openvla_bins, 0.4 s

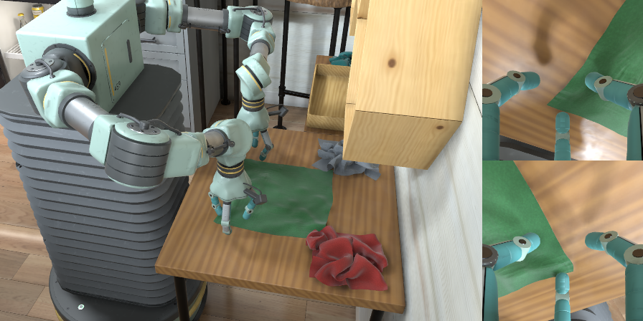R -23 139 1144, 0 79 62, -95 20 -25, 58, tips 0 -37 147, 32 18 147, -32 18 147. L 32 -28 1357, 0 79 62, 75 41 -52, 57, tips 0 37 147, 32 -18 147, -31 -18 147. Base. Camera 846, 0 -79 -62

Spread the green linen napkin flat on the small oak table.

129 128 129 128 128 128 103 128 128 128 128 128 128 128 128 128 128 128 128 128 128 128 102 128 128 128 128 128 128 128 128 128 128 128 128
